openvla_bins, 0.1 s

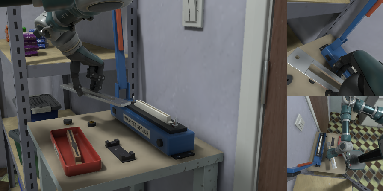R -164 -16 965, 1 97 24, 67 -18 72, 33, tips 15 23 124, 23 70 125, 6 71 125, -10 42 56, -22 42 51. Base. Camera 350, -1 -97 -26

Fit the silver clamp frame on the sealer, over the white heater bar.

144 129 120 126 139 129 47 128 128 128 128 128 128 128 128 128 128 128 128 128 128 128 128 128 128
